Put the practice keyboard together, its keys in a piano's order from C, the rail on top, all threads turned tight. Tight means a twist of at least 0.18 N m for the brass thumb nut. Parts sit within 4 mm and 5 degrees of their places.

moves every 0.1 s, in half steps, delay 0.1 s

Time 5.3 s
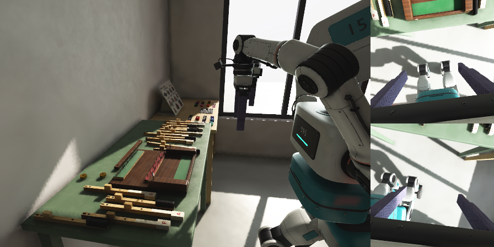C520 R580566502500600500515500599128e649518523 L548566426500600500515500599128e570513355

hold
R500496500 L500496500
R500486500e500486500 L500486500e500486500
R500474500e500472500 L500474500e500470500
R500462500e500462500 L500462500e500460500
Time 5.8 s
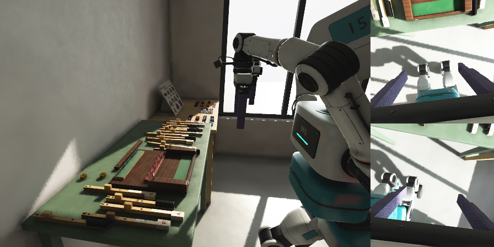C520 R580563502500600500515500599128e649517523 L548564426500600500515500599128e570512356

R500452500e499458498 L500452500e501458502
R500448500e498456497 L500448500e501458502
R500454500e499458498 L500454500e501460502
R500460500e500460500 L500460500e500460500
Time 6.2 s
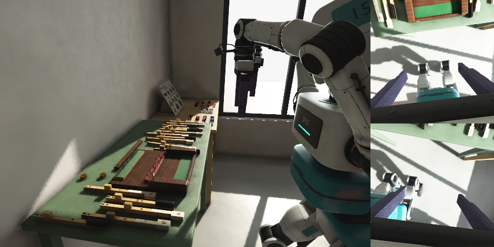C520 R580553502500600500516500599128e649508523 L548553426500600500515500599128e571503356

R500462500e500460500 L500462500e500460500
R500460500e500460500 L500460500e500460500
R500460500e500460500 L500460500e500460500
R500462500e500460500 L500460500e500460500
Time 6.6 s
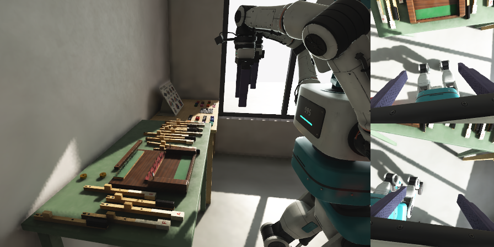C520 R580544502500600500515500599128e649499522 L548544426500600500515500599128e571494356

R500464500e501460502 L500464500e499460498
R500460500e500460500 L500462500e499460498
R500460500e500460500 L500460500e500460500
R500462500e500460500 L500460500e500460500
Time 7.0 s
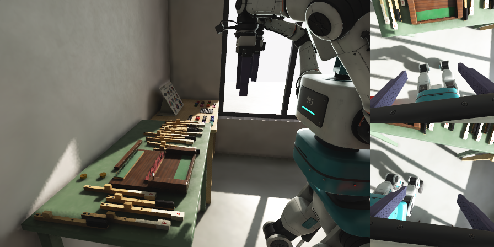C520 R580535502500600500515500599128e649490523 L548536426500600500515500599128e571485356

R500468500e502462503 L500468500e499460498
R500480500e501472504 L500480500e498470497
L500494500
hold
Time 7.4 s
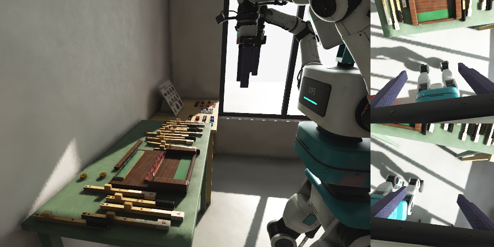C520 R580530502500600500515500599128e649483523 L548530426500600500515500599128e570477356

hold
hold
hold
B500500498
B500500488
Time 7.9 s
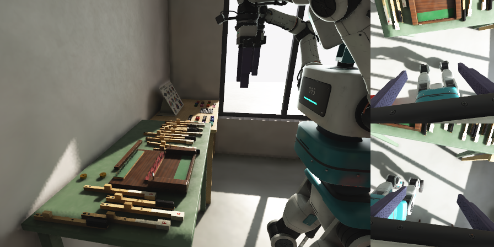C520 R580530502500600500515500599128e650483523 L548530426500600500515500599128e570477355

B500500472
B500500456
R502500503 L502498503 B500500443
B500500436
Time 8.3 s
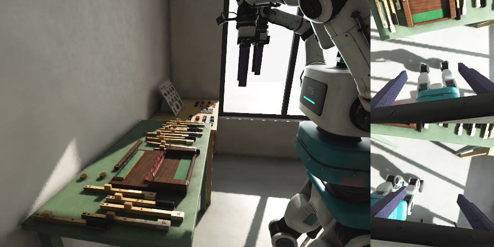C520 R588530506500600500523500597128e658483522 L550530433500600500523500597128e566477361

R503500501 L501500502 B500500434
B500500437
B500500444
B500500457
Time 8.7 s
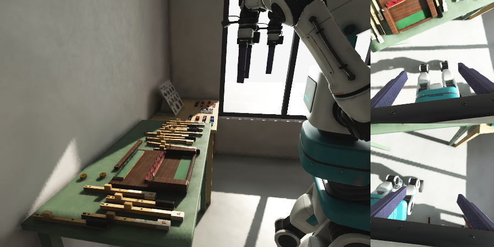C520 R608530514500600500542500591128e680483516 L556530450500600500541500591128e559477376

B500500473
R497498499 B501500489
R496498498 L498500497 B508500494
B521500489
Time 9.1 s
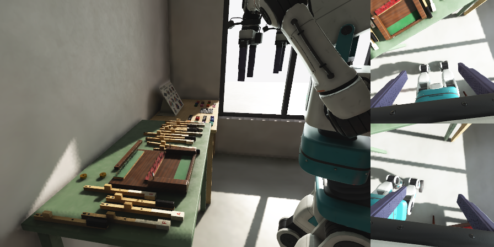C520 R618530517500600500550500587128e690483512 L560530458500600500550500587128e556477384

B535499481
L494502506 B547499474
B555499469
B560498465
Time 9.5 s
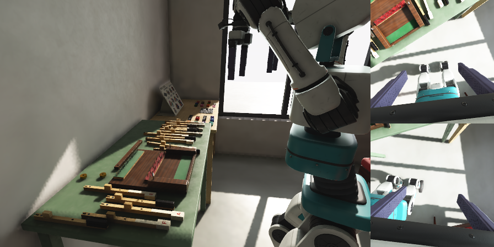C520 R611530525500600500554500584128e683483516 L551530468500600500554500584128e543477395

B561498465
B558498466
B552498470
B543499475
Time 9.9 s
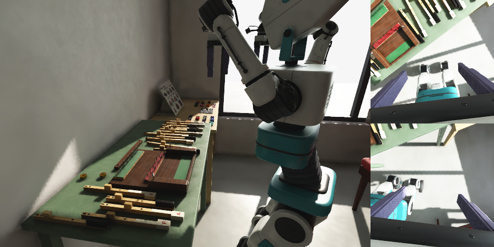C520 R601530541500600500563500578128e672483525 L535530492500600500563500578128e520477420

B532499481
B518500489
B507500499
B506500511
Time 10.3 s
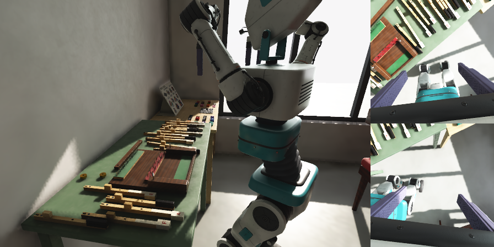C520 R596530552500600500567500574128e666483531 L528530506500600500567500574128e508477435

B513500525
R495502503 L494502502 B523501539
B532502551
R494500502 B538502561
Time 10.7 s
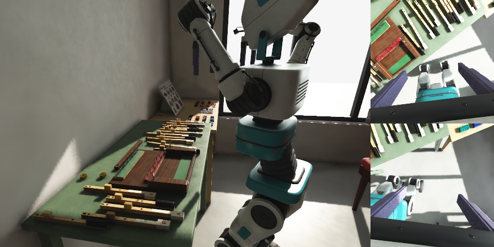C520 R586530554500600500562500578128e656483539 L520530504500600500562500578128e505477432

B542502568
B544503572
B545503572
B543503570
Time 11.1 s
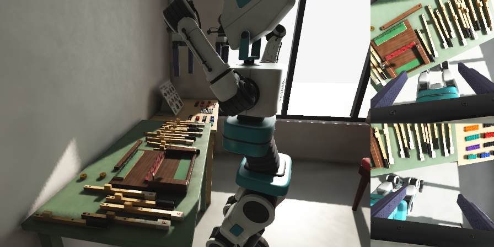C520 R548530561500600500545500589128e620482560 L494530498500600500545500589128e494477424

L501500497 B540502566
R502500499 B535502558
B528502547
L503498501 B520501535
